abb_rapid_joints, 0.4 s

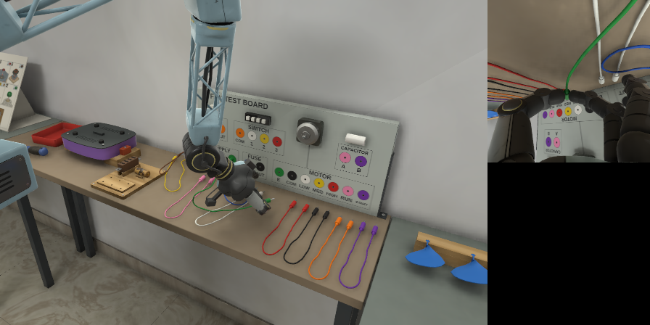R joints 45 61 18 120 18 -44 -101, 650 -360 45, 53 -41 -74, 72 68 13, 5, tips 0 -18 158, 30 102 172, 0 10 161, -30 101 173. Torso joints 646. Camera -171 -590 601, 84 29 -45, 34 -94 2
MoveAbsJ [45.1,60.7,17.6,119.6,17.9,-44.1,-101.0], vmax, fine, tool0;
g_MoveTo 4.7;
Set_thumb [0.0,-18.2,158.4];
Set_index [30.3,102.0,172.5];
Set_middle [0.0,9.8,160.8];
Set_ring [-30.3,101.3,173.2];
Set_torso [645.5];

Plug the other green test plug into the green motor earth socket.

MoveAbsJ [49.8,60.0,19.0,116.7,1.7,-33.6,-104.0], vmax, fine, tool0;
g_MoveTo 0.0;
Set_thumb [0.0,-6.7,151.9];
Set_index [30.3,97.6,175.0];
Set_middle [0.0,-7.7,149.3];
Set_ring [-30.3,97.3,174.8];
